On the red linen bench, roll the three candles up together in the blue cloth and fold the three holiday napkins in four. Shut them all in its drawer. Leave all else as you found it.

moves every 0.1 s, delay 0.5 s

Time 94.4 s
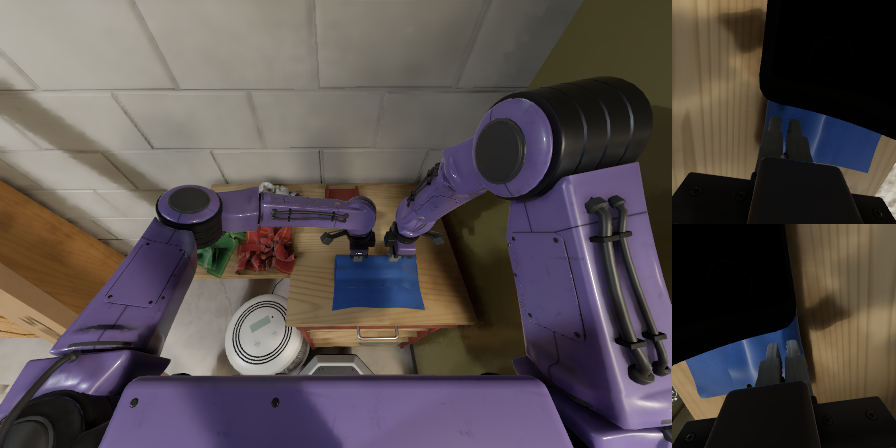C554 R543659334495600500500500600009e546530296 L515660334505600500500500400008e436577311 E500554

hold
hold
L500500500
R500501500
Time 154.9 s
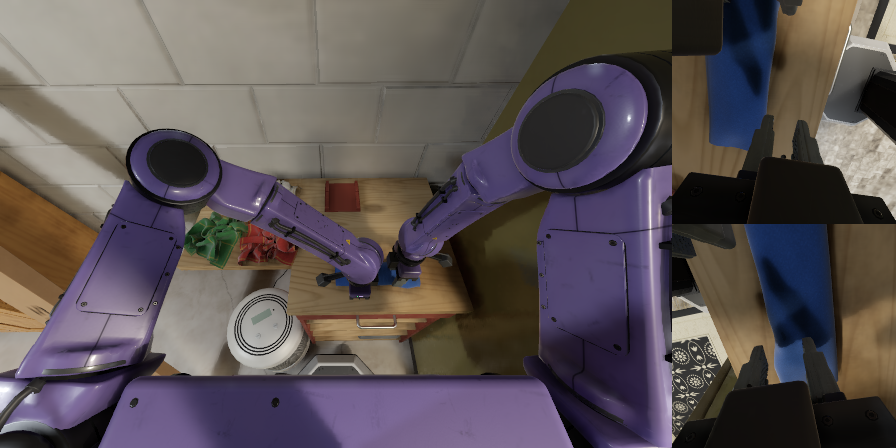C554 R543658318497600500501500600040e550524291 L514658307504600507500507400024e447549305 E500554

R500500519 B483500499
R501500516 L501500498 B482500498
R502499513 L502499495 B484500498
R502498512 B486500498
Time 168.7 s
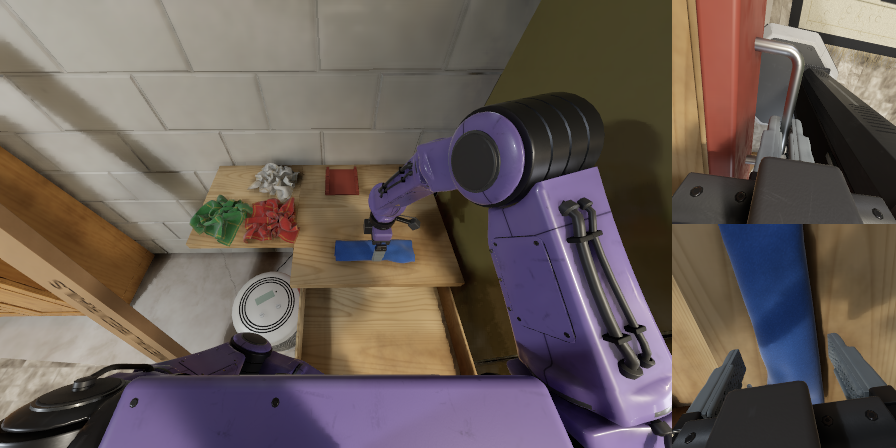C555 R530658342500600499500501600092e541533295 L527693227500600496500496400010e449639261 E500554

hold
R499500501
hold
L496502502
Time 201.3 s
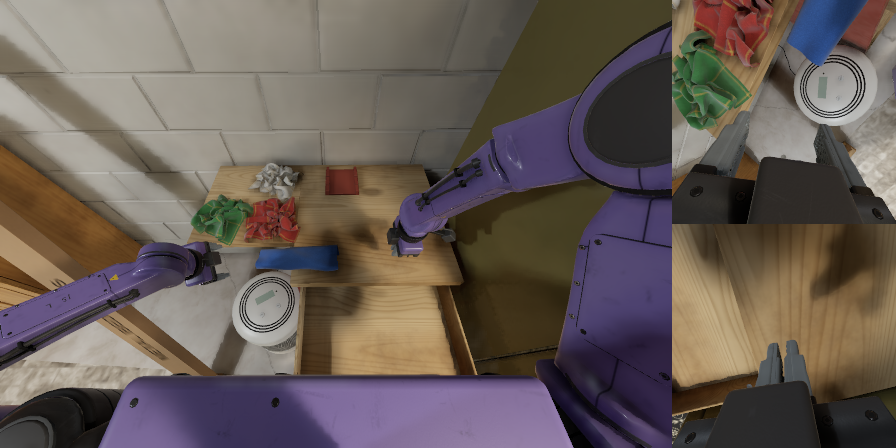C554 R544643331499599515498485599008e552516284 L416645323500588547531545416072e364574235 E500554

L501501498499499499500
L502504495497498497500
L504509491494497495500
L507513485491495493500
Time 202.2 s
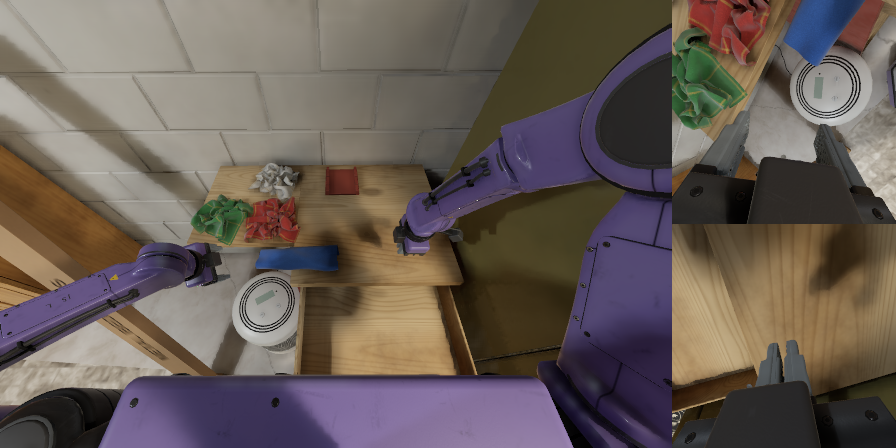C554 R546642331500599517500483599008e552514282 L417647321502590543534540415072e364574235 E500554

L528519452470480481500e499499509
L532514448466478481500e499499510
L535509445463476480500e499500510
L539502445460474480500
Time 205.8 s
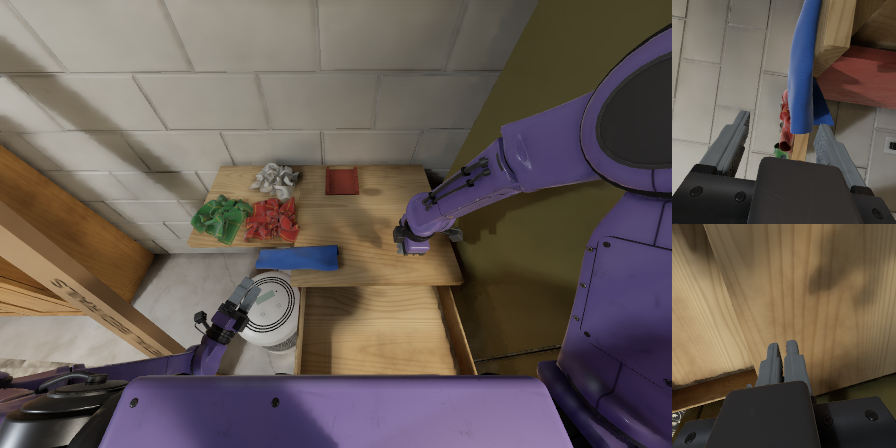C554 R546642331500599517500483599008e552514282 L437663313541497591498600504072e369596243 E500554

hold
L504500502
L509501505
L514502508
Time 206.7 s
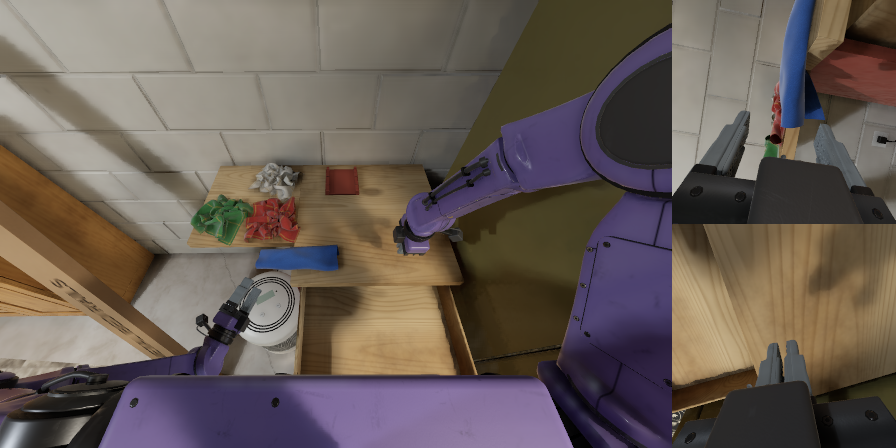C554 R546642331500599517500483599008e552514282 L437665314538500593500600500072e370599243 E500554

L516503510
L513502508
hold
hold
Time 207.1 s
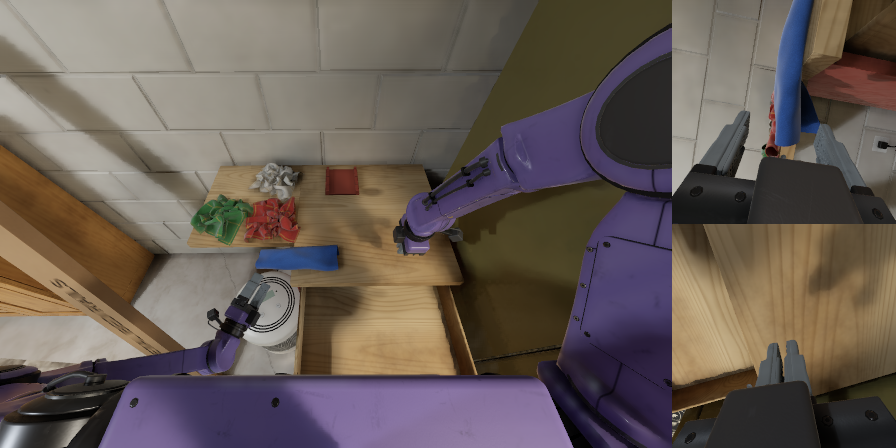C554 R546642331500599517500483599008e552514281 L443666318537500593500600500072e371602245 E500554

L501500500
hold
hold
L502500504
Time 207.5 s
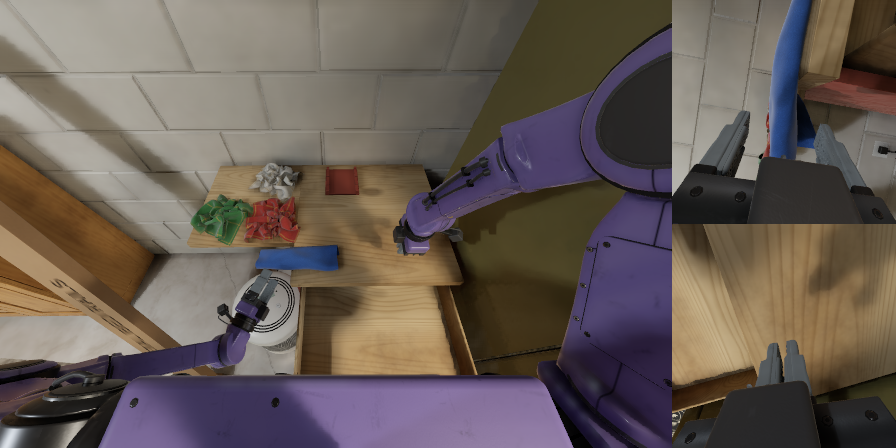C554 R546642331500599517500483599008e552514281 L449667321538500593500600500072e374607247 E500554

L504500508
L505500514
L507500517e505507503
L508500520
L509500521
L509500523
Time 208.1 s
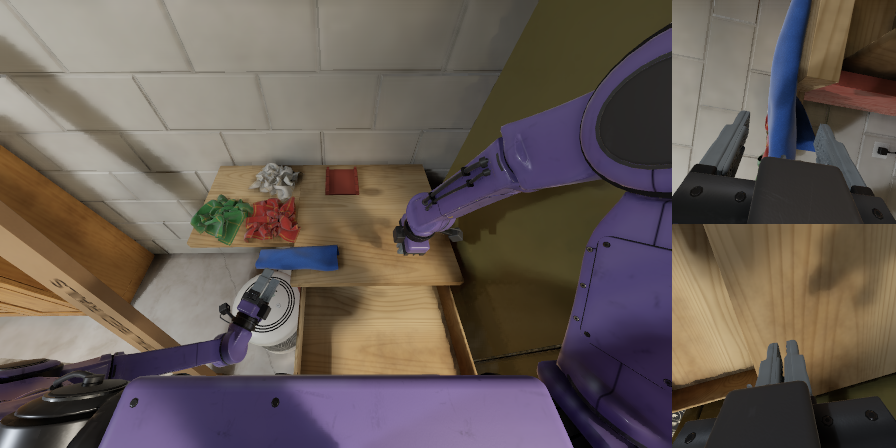C554 R546642331500599517500483599008e552514282 L449667322538500593500600500072e374608247 E500554

L509499524
L509500523
L509500523
L509500520
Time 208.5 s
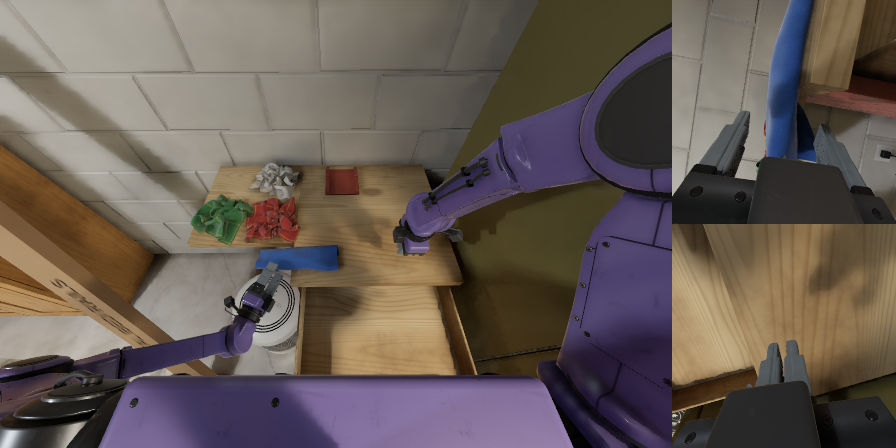C554 R546642331500599517500483599008e552514282 L451668328538500593500600500072e376610249 E500554

L508500519
L506500515
L504500512
L503500507
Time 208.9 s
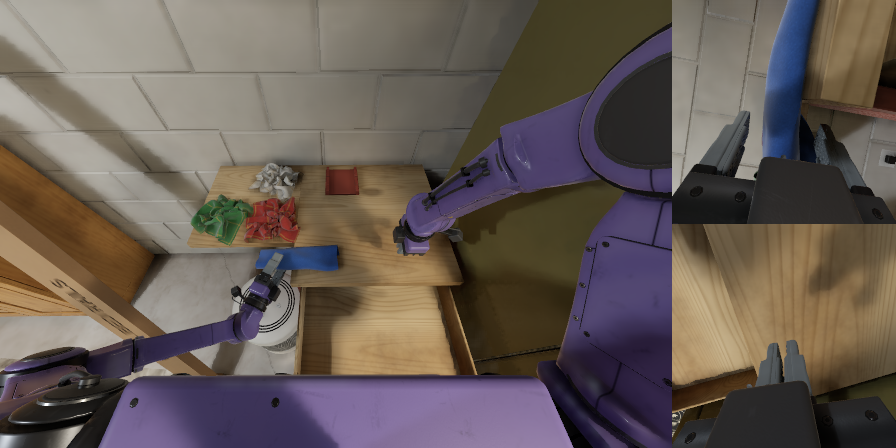C554 R546642331500599517500483599008e552514282 L454668336538500593500600500072e378613252 E500554

hold
hold
hold
hold
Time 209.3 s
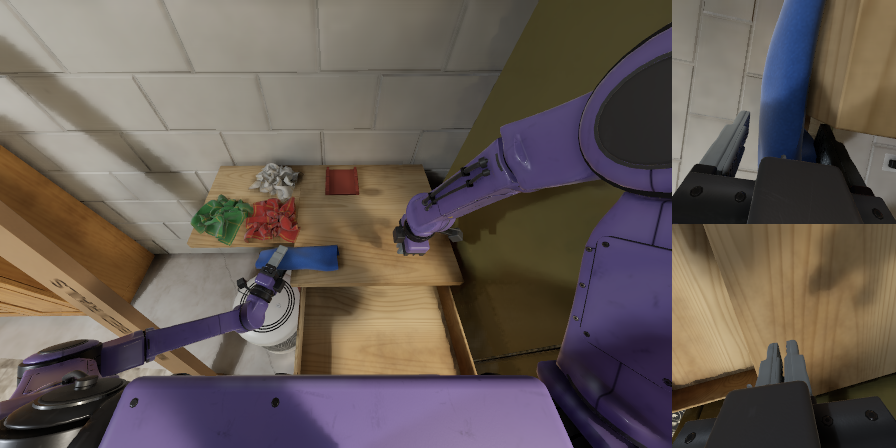C554 R546642331500599517500483599008e552514282 L457668343538500593500600500072e381615256 E500554

L500499500500500500494
L500498500
L500497499500500500494
L500497499
L500496499500500500494
L500496500
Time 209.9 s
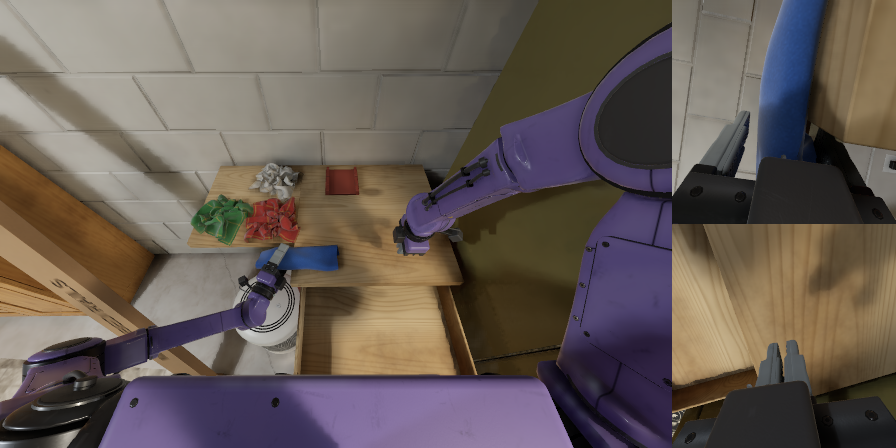C554 R546642331500599517500483599008e552514282 L457668343538500593500600500072e382616256 E500554

L500497500500500500494
L500498500
L500498500500500500494
hold
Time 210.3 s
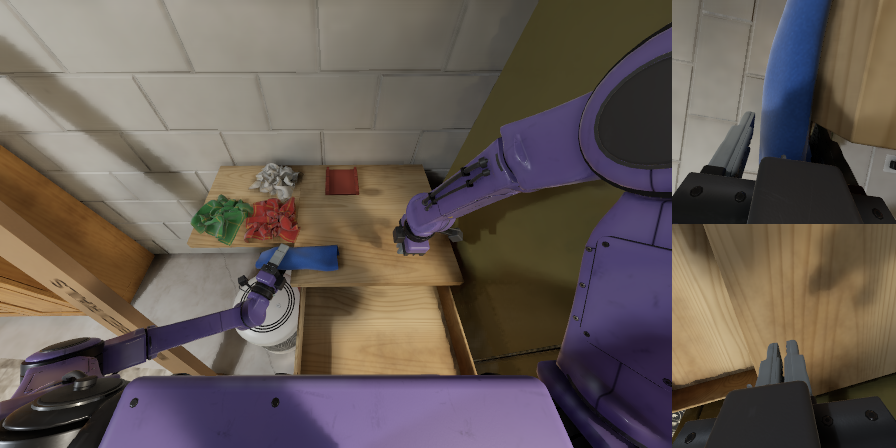C554 R546642331500599517500483599008e552514282 L457667343538500593500600500062e381615256 E500554

L501499500500500500494
hold
L501500500500500500494
L500500500
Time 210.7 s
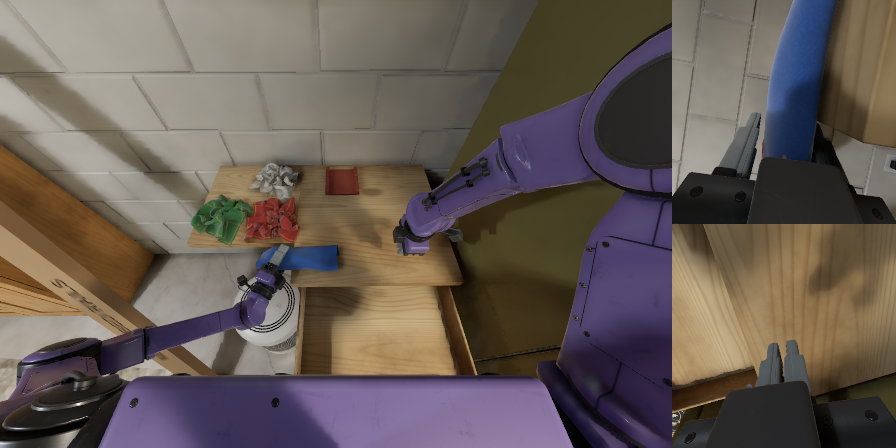C554 R546642331500599517500483599008e552514282 L457666343538500593500600500050e381615256 E500554

L500500500500500500494
hold
L500499500500500500494
hold
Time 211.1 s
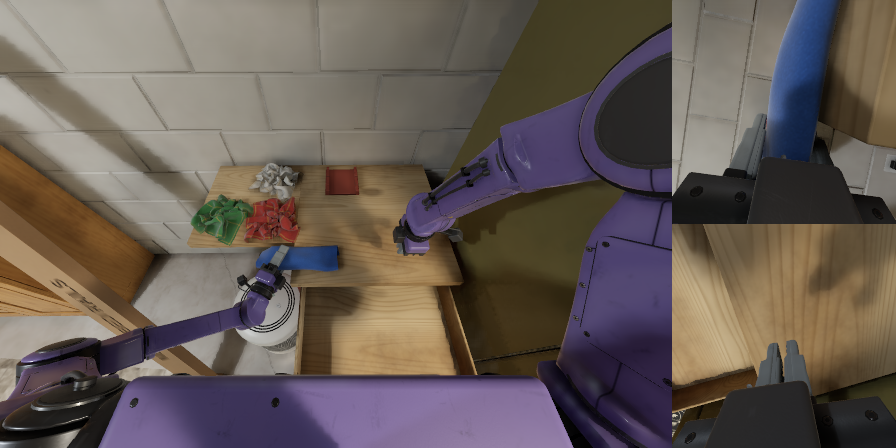C554 R546642331500599517500483599008e552514282 L457666343538500593500600500039e381615256 E500554

hold
hold
hold
L500497499
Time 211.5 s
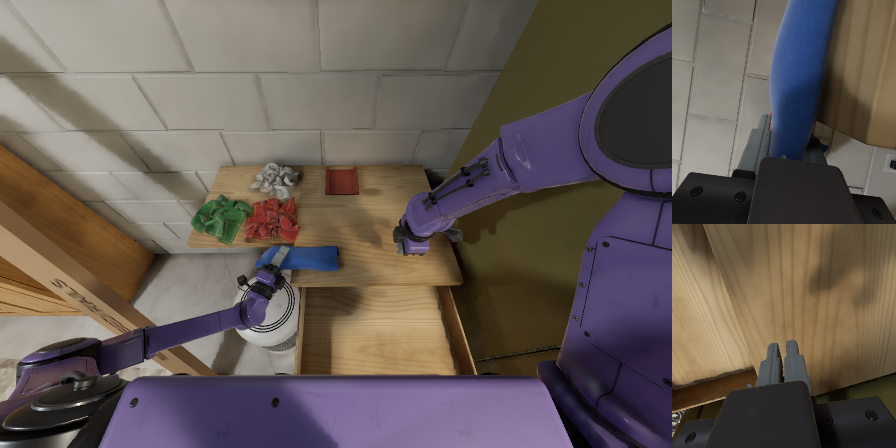C554 R546642331500599517500483599008e552514282 L457666343538500593500600500029e381615256 E500554

L500494499
L500491498
L500489498
L501488498
L501487498501500499500
L501489499
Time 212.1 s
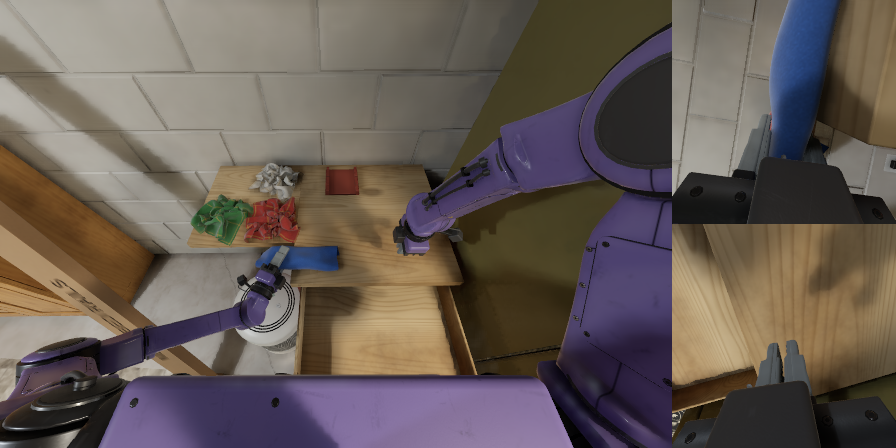C554 R546642331500599517500483599008e552514282 L457665343538500593500600500029e381614256 E500554

L500491499
hold
hold
hold
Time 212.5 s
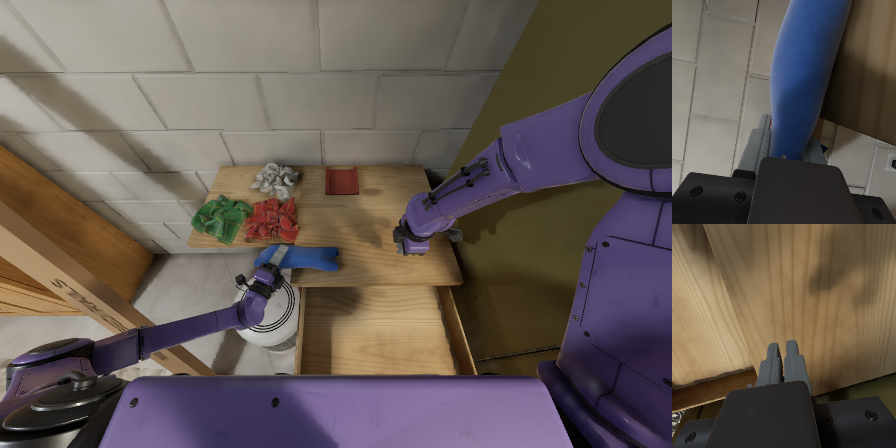C554 R546642331500599517500483599008e552514282 L457663343537501593500600499029e379613255 E500554

hold
hold
L501490495
L501483491
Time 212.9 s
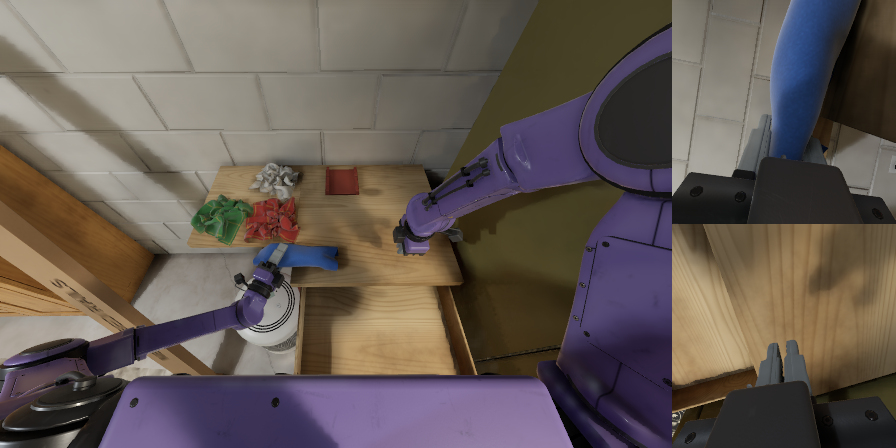C554 R546642331500599517500483599008e552514282 L457660342537500593500600500029e378612255 E500554

L502483485499500500500
L504490480
L506496475499500500500
L508499472498500500500
L510500469498500500500
L512500466498500500500
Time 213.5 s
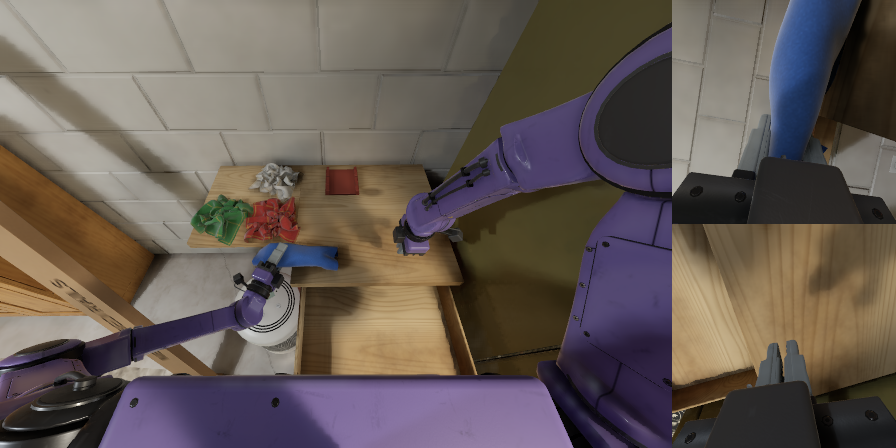C554 R546642331500599517500483599008e552514281 L458657341537500593500600500029e377610254 E500554

L514500463498500500500
L515499462497500500500
L516499462497500500500
L518500463497500499500e501507487
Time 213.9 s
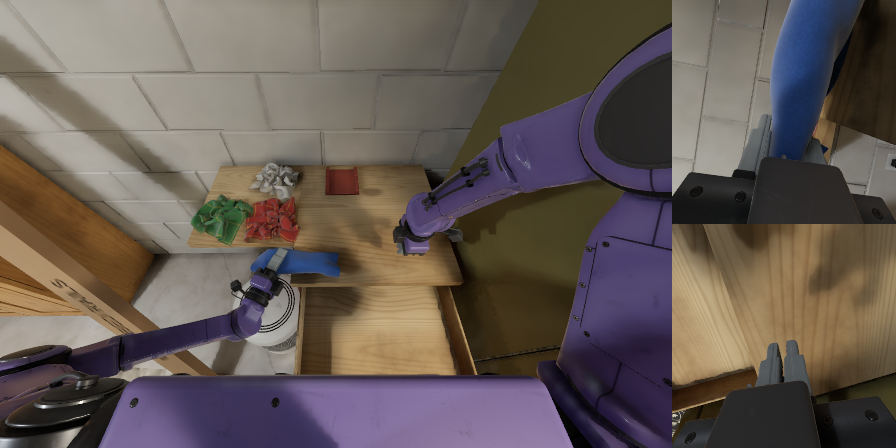C554 R546642331500599517500483599008e552514282 L459655334537501593500600498029e375608252 E500554

L519499465497500499500
L520499467497500499500
L521499471496500500500
L522500475496500500500
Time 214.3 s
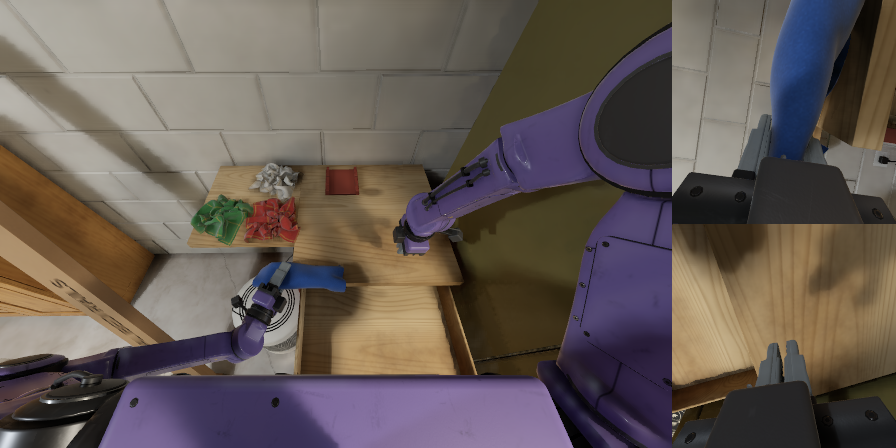C554 R546642331500599517500483599008e552514282 L464655320537505593499600495029e375609248 E500554

L522500481496500500500
L523500486496501499500
L525501491496501499500
L526503495496501500500
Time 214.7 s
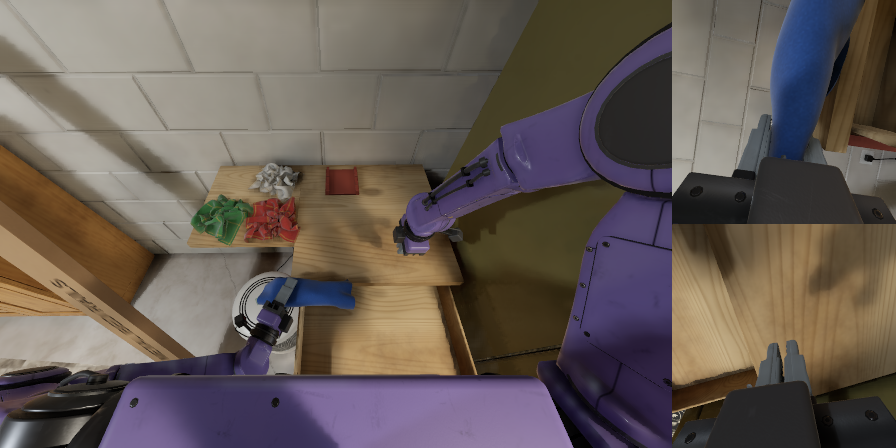C554 R546642331500599517500483599008e552514282 L469655309537508593500600492029e376611245 E500554

L529505497496500500500
L531508498496500500500
L533510498495500500500
L534513498495500500500
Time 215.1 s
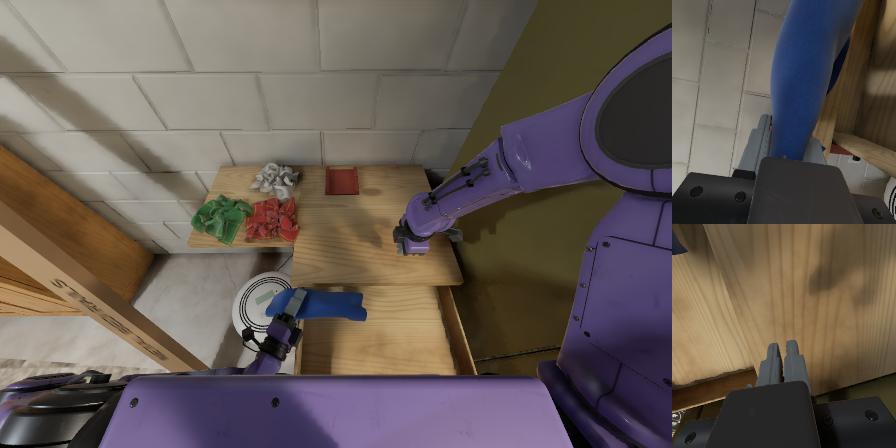C554 R546642331500599517500483599008e552514282 L478655302537513592500599486029e380617243 E500554

L535515499494500500500
L534517499495500499500
L532517500494501499500
L530518500494501500500
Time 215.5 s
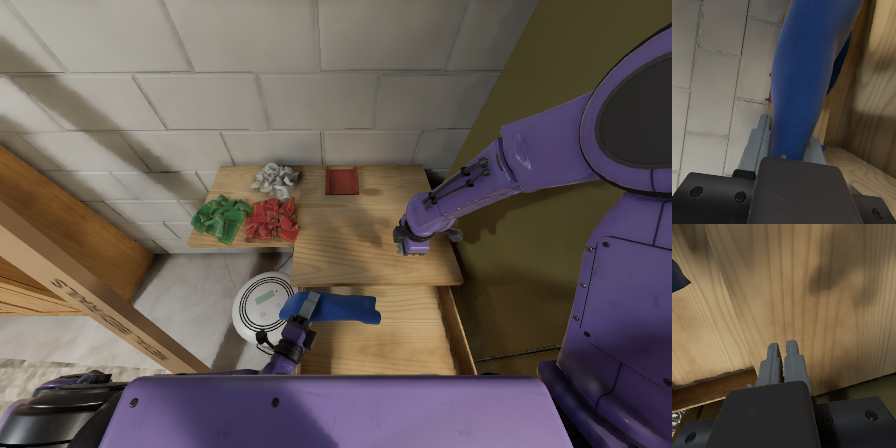C554 R546642331500599517500483599008e552514282 L488657301537517591500598482029e388625244 E500554

L526518501494501500500
L522519501494500500500
L518521502494500500500
L515524502494500500500
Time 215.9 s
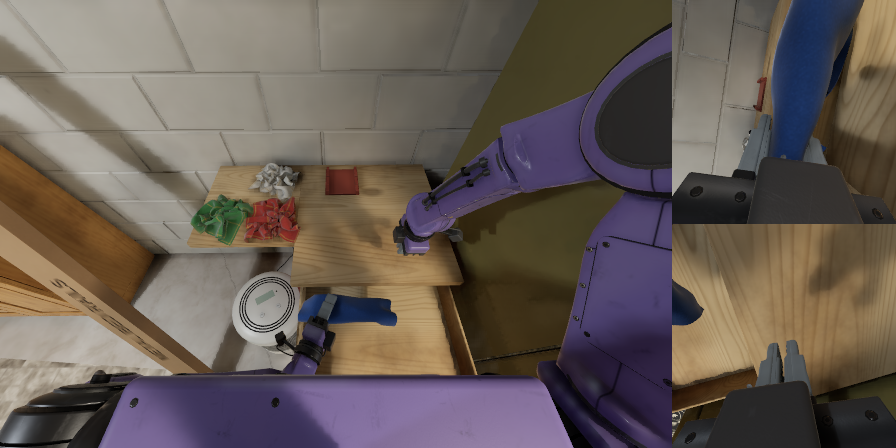C554 R546642331500599517500483599008e552514282 L499662300537522590500597476029e398633244 E500554

L513527503493500500500
L511527503493500500500
L509525503494500499500
L507520502495500500500
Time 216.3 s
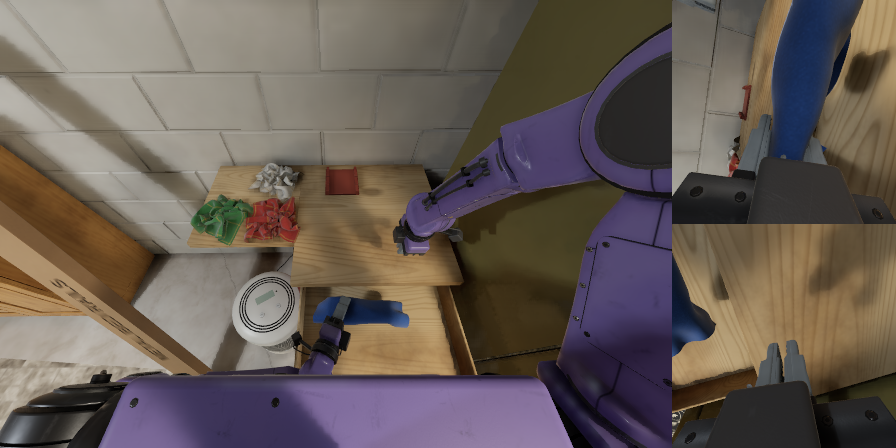C554 R546642331500599517500483599008e552514282 L508668301537528588500595470029e406637245 E500554

L505513501
L502506501498500500500
hold
hold
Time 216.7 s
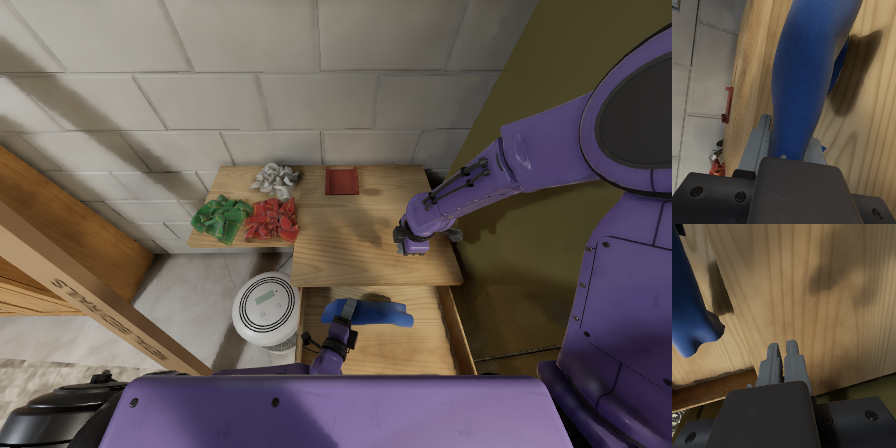C554 R546642331500599517500483599008e552514282 L512676302537534586500593464029e410639245 E500554

hold
hold
R499503495501500500500 L500501500
R498507489502499500500 L501503501
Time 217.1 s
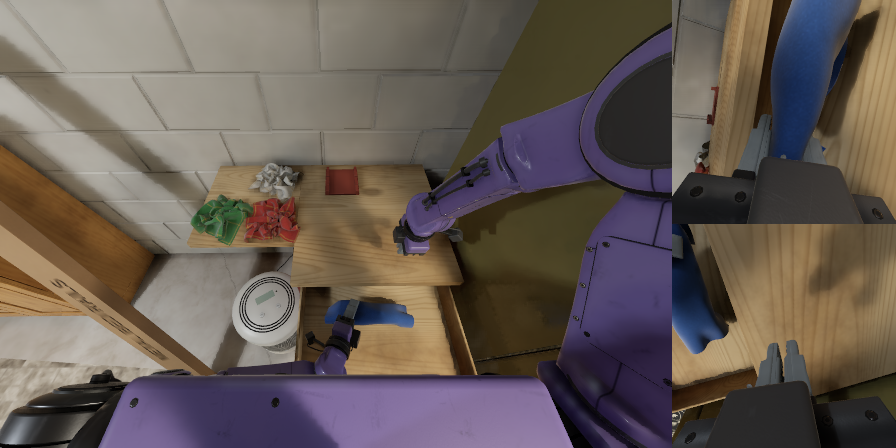C554 R546642331500599517500483599008e552514282 L514682302537538585500591459029e413640246 E500554

R496511482503497500500 L501505503499501500500
R495513478504496500503 L501507504498501499500
R495516476505495500503 L501508504
R494518475505496500500 L501508505498500499500
R494519475505495501497 L501508505498500500500
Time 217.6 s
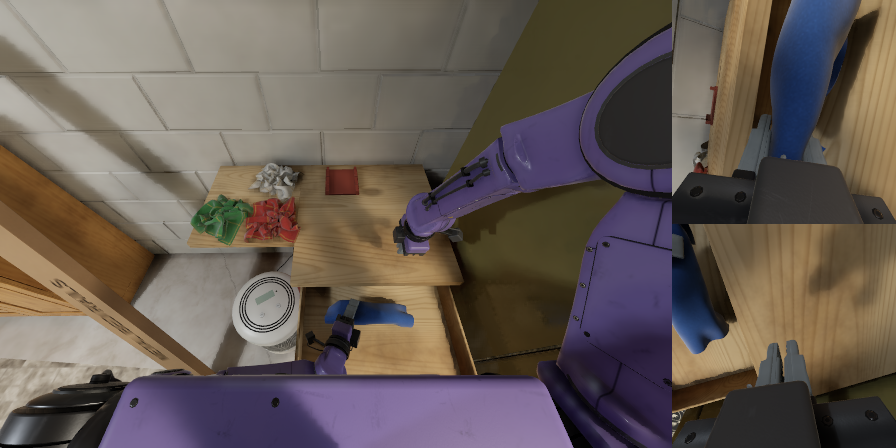C554 R546642331500598517500483598008e552514282 L514682303537538585500591459029e413640246 E500554

R493520476505495501496 L501507506
R492520478506495501500 L501506507
R492520482507495501500 L501505507499500500500
R494514487e492513511 L500503505
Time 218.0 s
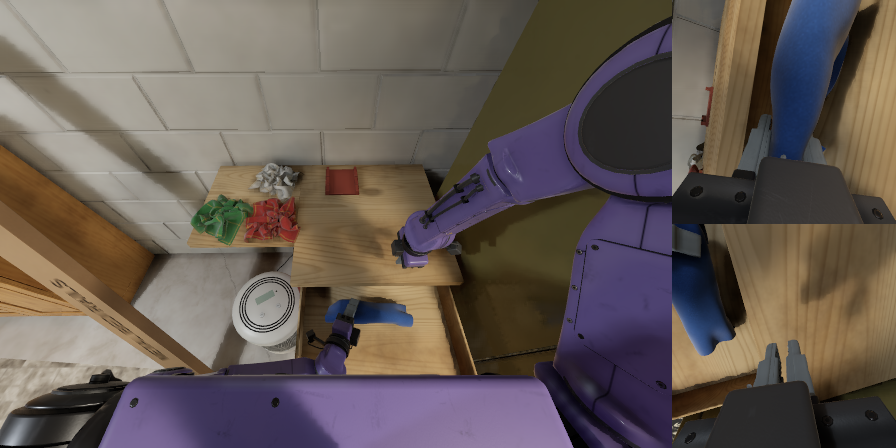C554 R545646324499598521496479598011e549515282 L514684304538539584500591458029e413640247 E500554

R497508493503498500500e507507510
Re519502508
Re524501508
R499503498501499500500e522504510 L501500501
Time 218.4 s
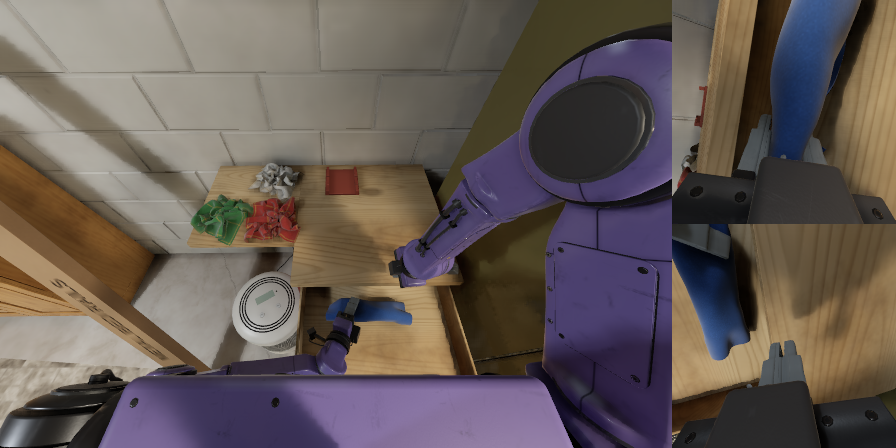C554 R542653316497596527491472596003e543518284 L514687306538540583500590456029e414640248 E500554

R494510493504498501500e513513516 L500502504
R490518488507496501495e502524521 L500503507499500499500
R487523486510495502500 L500503510
R487525487511495502500 L500503511
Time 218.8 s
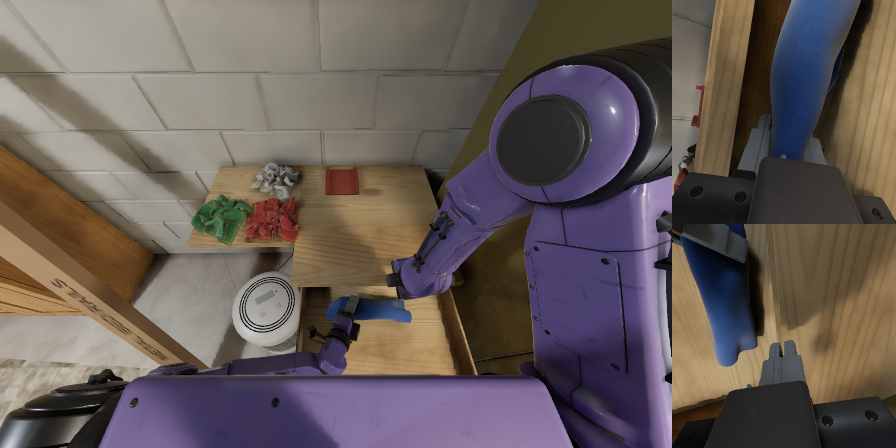C554 R541657313496595532488468594003e545521288 L514688307538541583500590456029e414640248 E500554

R486524490512495503500e490541525 L500503511499500500500
R487523494512495503500e495544524 L500502510
R487522499513495503500e500546523 L500502511
R488522503514495503500e500549521 L500501513
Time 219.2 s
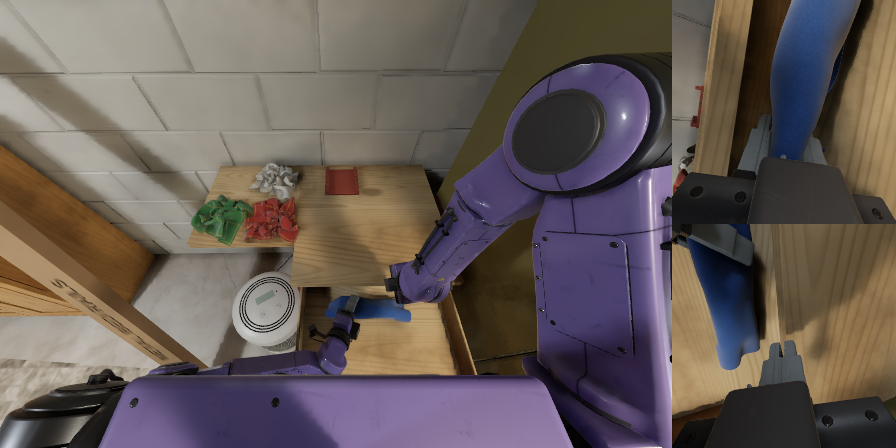C554 R539660311495593535486464592002e548525292 L514689308538541583500590456029e415640249 E500554

R488523507516495504500e499551519 L500501514
R489522508516496504500e500553515 L500501514
R489521509516496505500e500552511 L500501513
R490518508515497504500e501546508 L500500513
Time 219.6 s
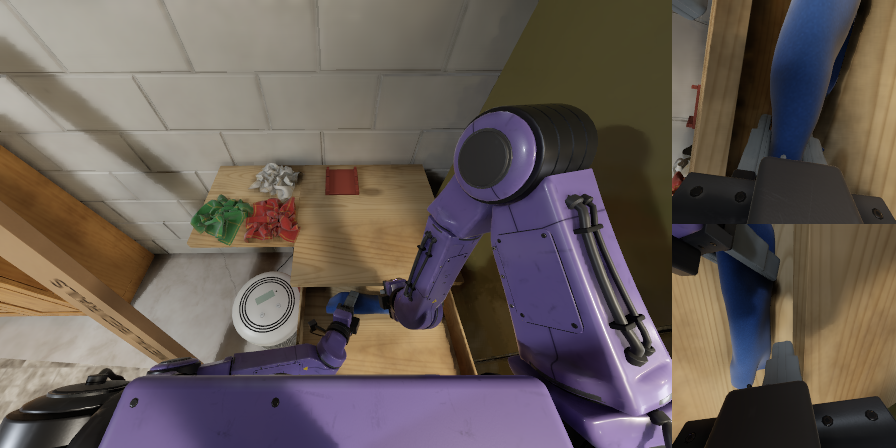C554 R535668308490588547482452586000e545538300 L514690312538542582500589454029e415640251 E500554

R492515507513497504500e501539505 L500500511
R494511505509498503500e500529502 L500500508
Re500515501
R498503501502499501500
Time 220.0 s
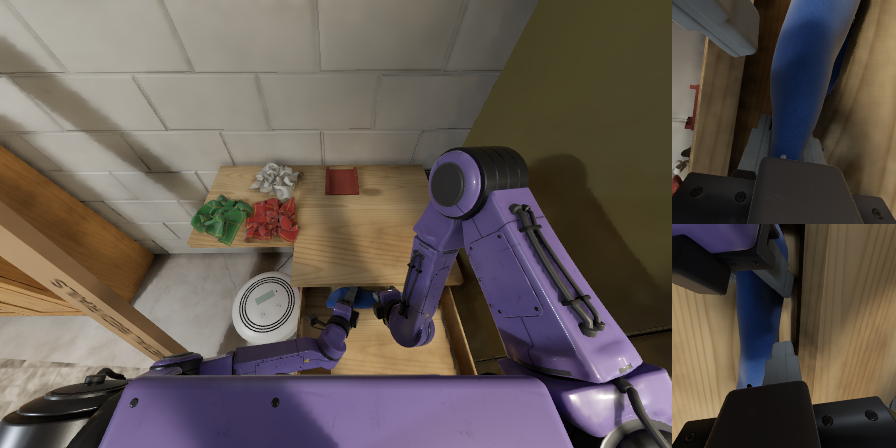C554 R530677310483577562479436574000e545559308 L514690317538542582500589454029e416640254 E500554

hold
hold
hold
hold
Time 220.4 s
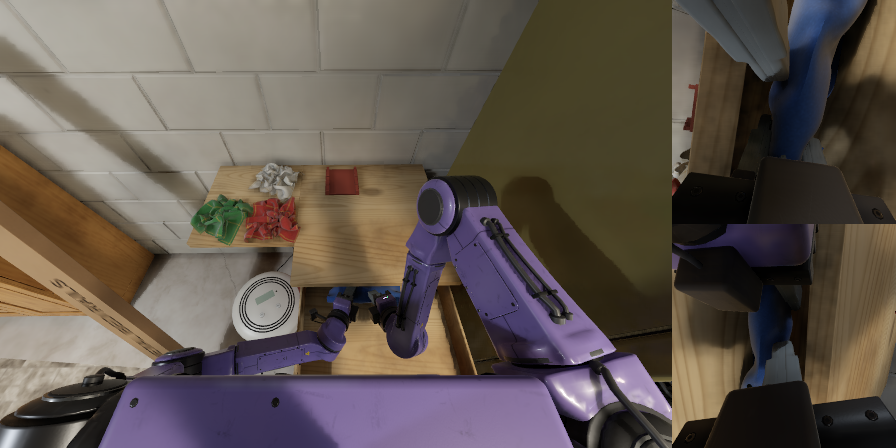C554 R528682312478567571480425564000e545570309 L514691320538542582499589454029e417639256 E500554

hold
hold
hold
hold
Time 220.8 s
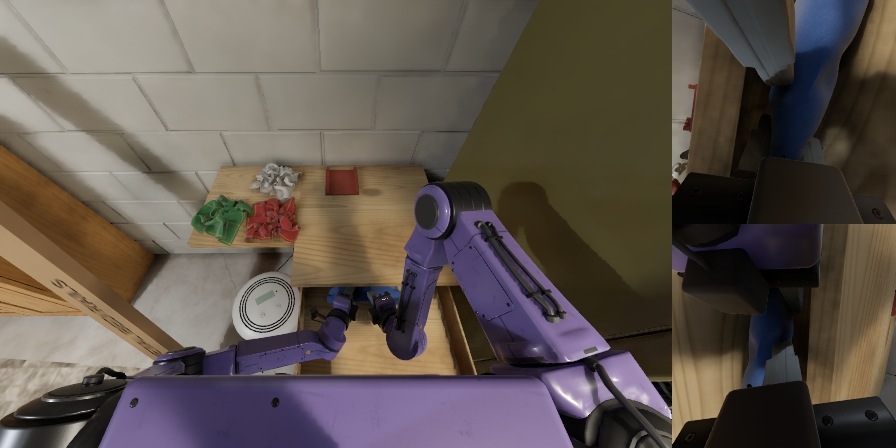C554 R527682313477566572480424562000e545571309 L514691321538542582500589454029e417640256 E500554

hold
hold
hold
hold
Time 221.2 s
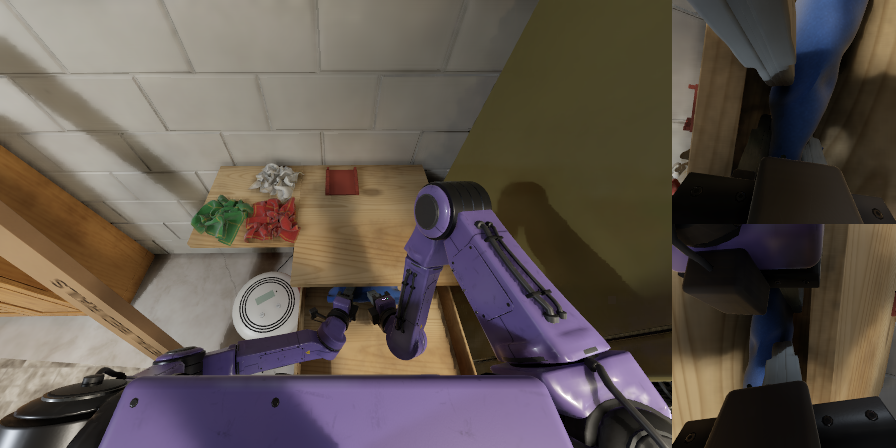C554 R527682313477566572480425563000e545571309 L514691321538542582500589454029e417640256 E500554

hold
hold
hold
hold
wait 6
